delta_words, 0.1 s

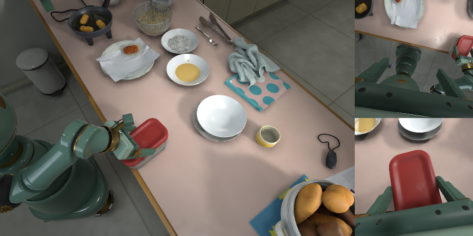R -110 592 268, 51 79 35, 64 -8 -76, 97. L -332 274 512, 0 100 0, 58 0 -81, 110. Camera 697, 0 86 51, 100 -1 0

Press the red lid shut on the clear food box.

R left 5 down 5 near 1 tipnear 1 close 10 L right 0
